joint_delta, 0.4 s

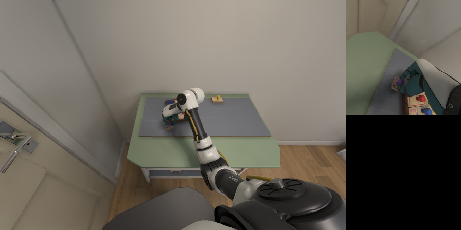R joints 25 11 106 44 -101 -43, 495 -192 56, 0 0 -100, 50 86 0, 7, tips 15 30 125, 16 60 127, 7 43 74, -10 40 66, -22 39 60. Torso joints 306. Base. Camera 98 -34 622, 60 -26 -76, -38 -93 2

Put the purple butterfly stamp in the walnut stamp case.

R503502502502496503493t501510498i501489496m500500496r500500496l501501496 B500500500
